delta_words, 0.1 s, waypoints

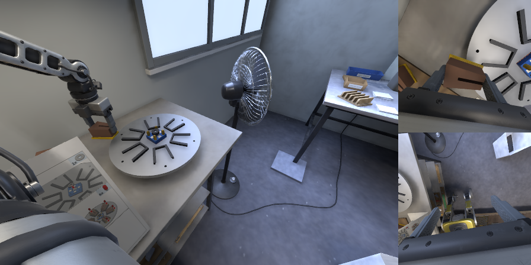R 289 64 141, 0 100 0, 88 0 -47, 110. L -361 350 433, 0 100 -1, 99 0 -14, 73. Base. Head 28 41. Camera 1350, 0 65 76, 100 0 0

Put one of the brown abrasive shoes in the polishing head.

R right 0 tipaway 0 L right 30 down 17 away 37 tipaway 1 ccw 1 close 10 B500500500 E500500
